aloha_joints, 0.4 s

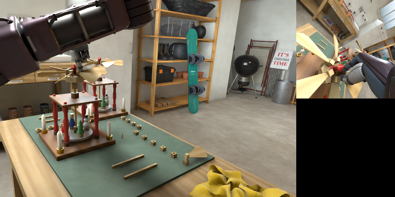R joints 122 45 -108 123 76 -58 39, 475 -74 297, 19 -15 -97, 74 67 4, 1, tips 12 29 105, 13 49 106, 6 37 55, -8 35 49, -18 35 44. Torso joints 621. Base. Camera -209 -584 422, 91 32 -26, 34 -94 6
[2.130, 0.785, -1.885, 2.146, 1.332, -1.007, 0.676, 0.02, 0.012, 0.029, 0.105, 0.013, 0.049, 0.106, 0.006, 0.037, 0.055, -0.008, 0.035, 0.049, -0.018, 0.035, 0.044, 0.621, 0.000, 0.000, 0.000]

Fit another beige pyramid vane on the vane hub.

[2.170, 0.712, -1.915, 2.188, 1.250, -1.172, 1.024, 0.00, 0.013, 0.038, 0.103, 0.014, 0.039, 0.103, 0.006, 0.037, 0.055, -0.008, 0.035, 0.049, -0.018, 0.035, 0.044, 0.622, 0.000, 0.000, 0.000]
